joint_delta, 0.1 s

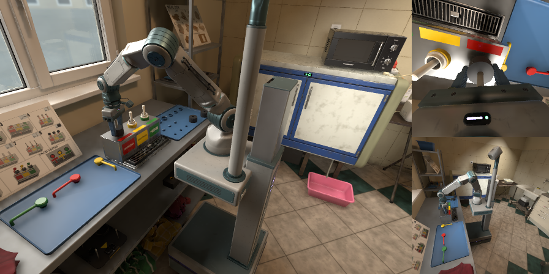R joints -64 39 -53 106 38 55 152, 505 211 956, 0 0 -100, -36 93 0, 54. Torso joints 526. Base. Camera -289 777 1483, 41 -74 -52, -86 -51 5

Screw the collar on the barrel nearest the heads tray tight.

R500503498499503501513512 B500500500
